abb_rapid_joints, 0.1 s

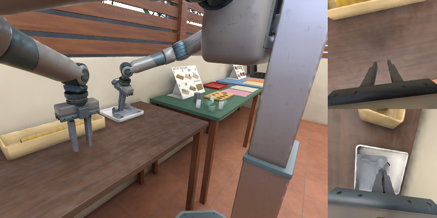R joints 66 9 -94 63 -123 64 -28, 731 -23 53, 27 0 -96, 96 1 27, 4. L joints 59 68 -97 121 57 -65 60, 421 376 82, 4 0 -100, -3 -100 0, 38. Torso joints 880. Base. Camera -155 619 430, 60 -73 -33, -76 -65 4
T_ROB_R: MoveAbsJ [65.8,9.3,-94.5,62.8,-122.9,63.9,-27.6], vmax, fine, tool0;
T_ROB_R: g_MoveTo 4.4;
T_ROB_L: MoveAbsJ [59.0,67.8,-97.3,120.9,57.1,-65.1,59.8], vmax, fine, tool0;
T_ROB_L: g_MoveTo 38.1;
Set_torso [879.7];
Set_base [0.0,0.0,0.0];

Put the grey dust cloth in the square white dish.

T_ROB_R: MoveAbsJ [65.0,6.5,-94.4,55.1,-123.1,60.3,-31.1], vmax, fine, tool0;
T_ROB_R: g_MoveTo 0.0;
